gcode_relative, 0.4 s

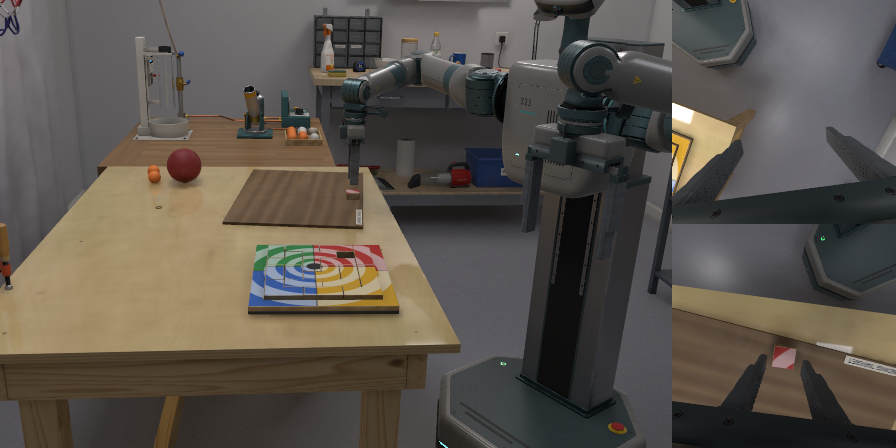R 262 -563 72, 0 0 -100, 52 85 0, 53. L 603 426 259, 0 0 -100, 0 100 0, 128. Base. Camera 1484 1032 620, -56 -76 -33, -81 58 2

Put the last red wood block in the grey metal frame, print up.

T1 G91 G1 X-0.2 Y-0.1 Z-21.5
